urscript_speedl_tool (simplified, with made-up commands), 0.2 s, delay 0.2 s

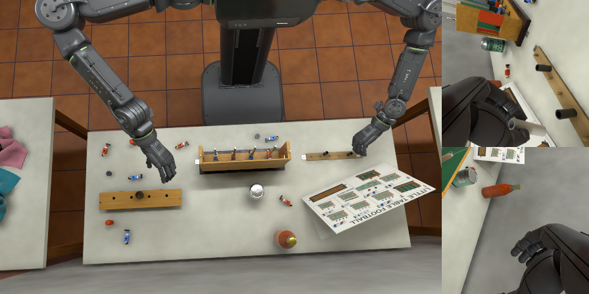R -185 958 138, -26 82 -51, 89 0 -46, 51, tips 12 8 104, 18 71 105, 3 71 105, -10 71 103, -23 73 92. L 515 1197 249, 18 82 -54, 95 0 31, 6, tips 12 -29 104, 18 -49 106, 3 -45 105, -11 -42 102, -24 -43 92. Base. Camera 1946, 0 98 21, 100 0 0

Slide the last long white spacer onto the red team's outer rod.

right: speedl(in_tool([0.000, 0.000, 0.000, 0.00, 0.00, 0.00]), a=5)
right: rq_move(94)
right: set_thumb([0.000, 0.000, 0.000])
right: set_index([0.000, 0.000, 0.000])
right: set_middle([0.000, 0.000, 0.000])
right: set_ring([0.000, 0.000, 0.000])
right: set_little([0.000, 0.000, 0.000])
left: speedl(in_tool([-0.060, -0.193, -0.121, 0.12, -0.24, 0.12]), a=5)
left: rq_move(255)
left: set_thumb([0.000, 0.000, 0.000])
left: set_index([0.000, 0.000, 0.000])
left: set_middle([0.000, 0.000, 0.000])
left: set_ring([0.000, 0.000, 0.000])
left: set_little([0.000, 0.000, 0.000])
set_base([0.000, 0.000, 0.00])
